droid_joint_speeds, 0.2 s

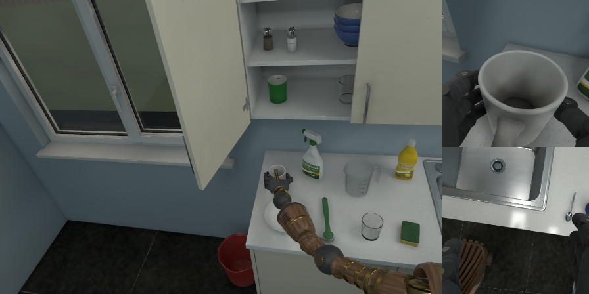R joints 25 109 134 -76 77 -61, 419 -370 1253, 41 1 -91, 22 -97 9, 126, tips 0 -75 145, 23 74 147, 0 74 147, -23 74 147. L joints 42 40 36 -106 24 -138, 772 711 989, 91 23 -34, 24 -97 0, 70, tips 0 49 145, 23 -37 147, 0 -39 147, -23 -39 147. Torso joints 787. Camera -411 510 2221, 72 27 -64, 23 -96 -15

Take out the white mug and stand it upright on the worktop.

[-0.05, 0.08, -0.01, 0.03, -0.08, -0.02, 0.00, 0.000, 0.000, 0.000, 0.000, 0.000, 0.000, 0.000, 0.000, 0.000, 0.000, 0.000, 0.000, 0.10, -0.11, -0.30, 0.15, -0.18, -0.29, 0.56, 0.000, 0.000, 0.000, 0.000, 0.000, 0.000, 0.000, 0.000, 0.000, 0.000, 0.000, 0.000, 0.000]
